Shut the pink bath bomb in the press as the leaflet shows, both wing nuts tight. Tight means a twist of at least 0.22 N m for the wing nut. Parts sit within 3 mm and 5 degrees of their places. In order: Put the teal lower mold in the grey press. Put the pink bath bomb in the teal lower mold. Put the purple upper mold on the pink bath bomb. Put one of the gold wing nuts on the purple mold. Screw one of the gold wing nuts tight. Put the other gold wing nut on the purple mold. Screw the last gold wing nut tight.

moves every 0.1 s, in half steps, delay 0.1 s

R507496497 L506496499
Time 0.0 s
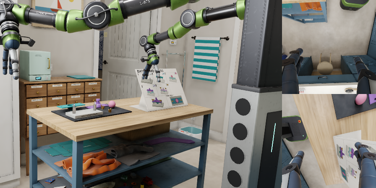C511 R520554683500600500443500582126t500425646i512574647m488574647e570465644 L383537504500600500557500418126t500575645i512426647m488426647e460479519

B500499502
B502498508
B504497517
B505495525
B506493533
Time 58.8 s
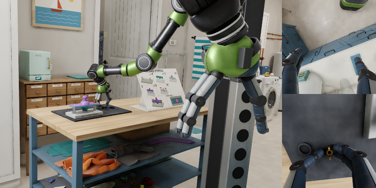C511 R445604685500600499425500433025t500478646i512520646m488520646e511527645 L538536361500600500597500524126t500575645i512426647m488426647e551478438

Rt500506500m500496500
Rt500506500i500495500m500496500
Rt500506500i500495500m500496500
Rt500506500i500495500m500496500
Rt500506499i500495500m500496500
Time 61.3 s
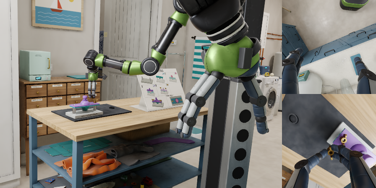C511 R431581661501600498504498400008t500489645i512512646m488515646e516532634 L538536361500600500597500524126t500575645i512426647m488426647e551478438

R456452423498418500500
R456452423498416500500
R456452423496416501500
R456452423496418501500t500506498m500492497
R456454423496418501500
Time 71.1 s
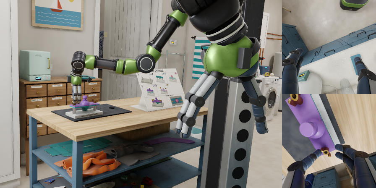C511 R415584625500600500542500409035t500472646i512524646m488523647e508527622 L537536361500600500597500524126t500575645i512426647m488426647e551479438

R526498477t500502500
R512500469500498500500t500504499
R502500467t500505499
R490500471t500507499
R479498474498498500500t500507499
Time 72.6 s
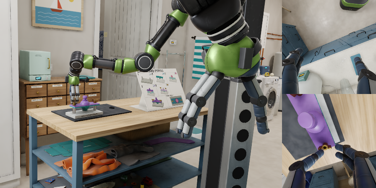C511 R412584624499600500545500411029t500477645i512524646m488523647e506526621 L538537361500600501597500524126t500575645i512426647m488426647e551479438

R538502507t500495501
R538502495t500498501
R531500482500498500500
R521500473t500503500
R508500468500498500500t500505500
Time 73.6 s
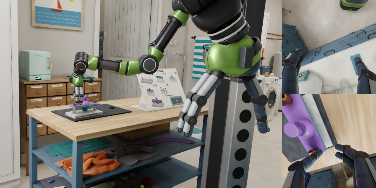C511 R416584618500600500548500412029t500478645i512524646m488523647e509528619 L538536361500600500597500524126t500575645i512426647m488426647e551478438

R466500513
R474498525t500498500
R486498535498498502500t500496501
R499498539500496502500t500494501
R511500537t500493501
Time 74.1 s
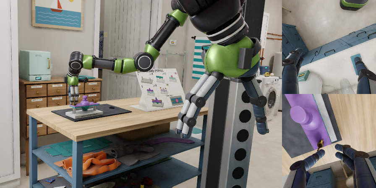C511 R411584621500600500549500413025t500481644i512524646m488523647e505525620 L538537361500600500597500524126t500575645i512426647m488426647e551479438

R521500533500498500500t500492502
R529502525t500493502
R538502515t500494501
R539502501500498498500t500497501
R533500492
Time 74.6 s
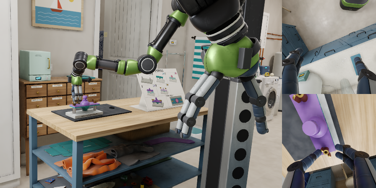C511 R415584626500600500550500413035t500471646i512524646m488523647e510528622 L537537361500600501597500524126t500575645i512426647m488426647e551479438

R516500497500498500500t500502500
R497502507t500504499
R478504512500502500500t500506499
R466504515500504500500t500502499i500497500m500498500
R466506513t500504499i500498500m500497500
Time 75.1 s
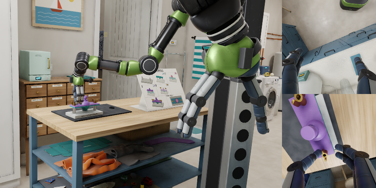C511 R416585626500600500550500414033t500473646i512524646m488523647e512529622 L538537361500600501597500524126t500575645i512426647m488426647e551478438

R474508511t500507498i500495499m500494499
R485506507t500502500i500500501m500499500
Rt500504499i500497499m500497499
Rt500500501i500500501m500501500
hold
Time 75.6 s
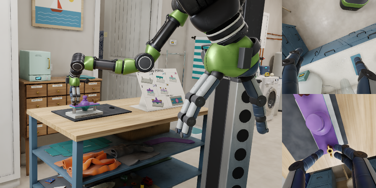C511 R411586627500600500549500413025t500478645i512520646m488519646e506526622 L537536361500600500597500524126t500575645i512426647m488426647e551479438

Ri500501501m500502501
hold
R500500502500502500500t500505500i500495500m500496501
R502502502498504500500m500495500
R502504502498506500500t500505500i500494500m500494500
R502502502500506500500t500505500i500494500m500494500
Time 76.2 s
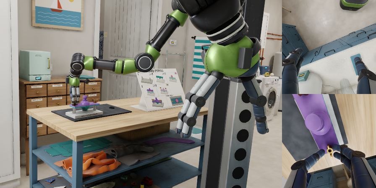C511 R411586627500600500548500412018t500482646i512517647m488517647e506526622 L537537361500600501597500524126t500575645i512426647m488426647e551479438

R503500504500506500500t500505500i500494500m500494500
R502498502500508500500t500505500i500494500m500494500
R501500504500516500500t500501499i500498499m500498499
R501500504500528500500t500512494i500490495m500490495
R501500504500538500500t500523488i500482491m500481491
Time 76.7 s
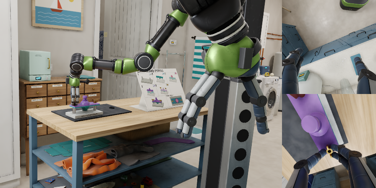C511 R412587627500600500539500408010t500486645i512512647m488514647e504525622 L538537361500600501597500524126t500575645i512426647m488426647e551479438

R501498504500542500500t500530482i500476488m500474487
R501498504500544500500t500528484i500478489
R501496504500544500500
R501496504500544500500i500478489
R503496504500544500500
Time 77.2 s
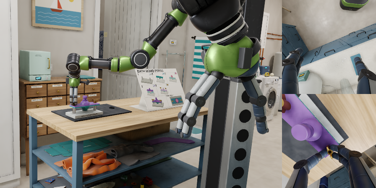C511 R412587627500600500511500401007t500488644i512511646m488513647e500522621 L537536361500600500597500524126t500575645i512426647m488426647e551479438

R503496504500544500500
R503496504500546500500
R503496504500546500500
R503496504500546500500
R503496504500544500500
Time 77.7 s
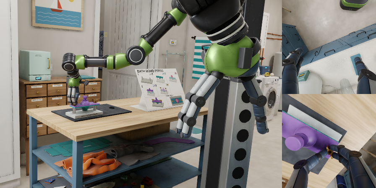C511 R412587627500600500479500402007t500488644i512511646m488513647e494517621 L537536361500600500597500524126t500575645i512426647m488426647e551479438

R503496504500544500500
R503496504500544500500
R503496504500546500500
R503496504500542500500i500480490m500473486
R503496504500538498500
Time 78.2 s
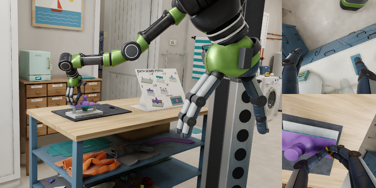C511 R412587627500600500449499414007t500488644i512510646m488514647e488512621 L538537361500600501597500524126t500575645i512426647m488426647e551479438

R503496504500528498500
hold
hold
hold
hold
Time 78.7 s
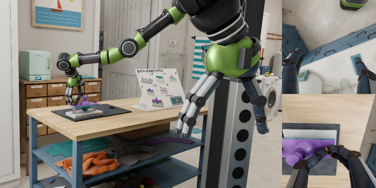C511 R412587627500600499437500422007t500488644i512509646m488515647e485508622 L538537361500600501597500524126t500575645i512426647m488426647e551479438

Rt500514494i500490496m500485494
Rt500499500i500500501m500499500
Rt500498500i500501500m500501500
Rt500498500i500502500m500502500
Rt500497500i500503499m500503500
Rt500494500i500509499m500505499
Rt500493501i500510500
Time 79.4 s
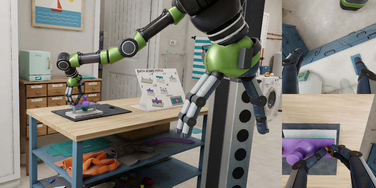C511 R412587628500600500437500423015t500484645i512513646m488519648e484508622 L538537361500600501597500524126t500575645i512426647m488426647e551479438

R502500502t500496501i500510500
Rt500498501i500504501m500501500
Rm500499500
R502498502500496500500i500499500m500499500
R503496504500488500500
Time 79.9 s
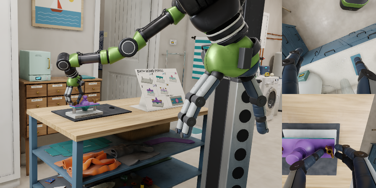C511 R412587628500600500437500423027t500478646i512522647m488522647e484508622 L537537361500600501597500524126t500575645i512426647m488426647e551479438

R503490504500482500500i500499500
R503484504500478502500
R502478502500478502500
R502474502500478500500
R502468502500476500500
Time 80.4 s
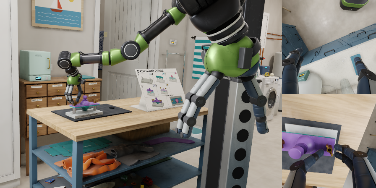C511 R412584628500600500448500415026t500478646i512521647m488521647e487511622 L538536361500600500597500524126t500575645i512426647m488426647e551479438

R503460504500470500500
R505454503500464500500t500492500i500508500m500508500
R509446502500460500500t500491500i500509500m500509500
R521442502500458500500
R535438503500458500500
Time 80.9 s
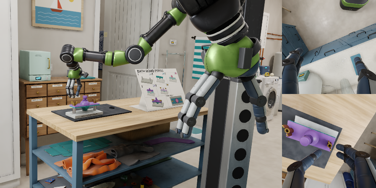C511 R413575627500600500470500405039t500471646i512528647m488528647e493516621 L537537361500600501597500524126t500575645i512426647m488426647e551479438

R547436503500460500500
R554438504500460500500
R550444505500466500500
R542456504500472500500
R529470502500482500500
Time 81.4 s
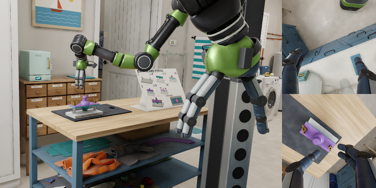C511 R422562628500600500499500400044t500469646i512530647m488530647e505525622 L538537361500600501597500524126t500575645i512426647m488426647e551479438

R515484503500490500500
R507494503
hold
hold
hold
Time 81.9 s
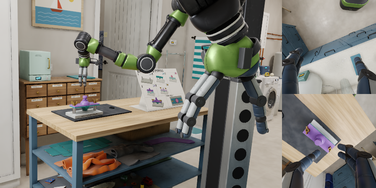C511 R425559628500600500505500400044t500469646i512530647m488530647e508527622 L537537361500600501597500524126t500575645i512426647m488426647e551478438

hold
hold
hold
hold
hold
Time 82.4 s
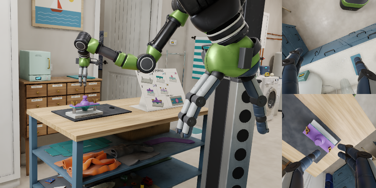C511 R425559628500600500505500400044t500469646i512530647m488530647e508527622 L538537361500600500597500524126t500575645i512426647m488426647e551479438

done
